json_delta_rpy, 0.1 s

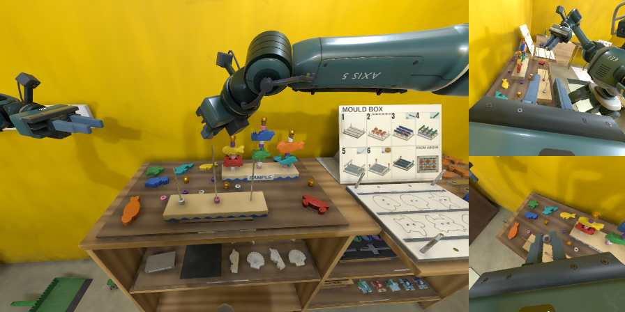R 479 37 262, 55 48 -68, 67 -74 1, 17. L 508 332 272, -11 -98 -15, -99 11 0, 27. Base. Camera 119 -5 409, 86 -4 -52, -5 -100 0

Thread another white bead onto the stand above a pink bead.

{"right": {"position": {"x": -3.5, "y": 0.3, "z": 0.4}, "rotation": {"roll": -0.2, "pitch": 0.0, "yaw": -0.3}, "grip": 0.13}}
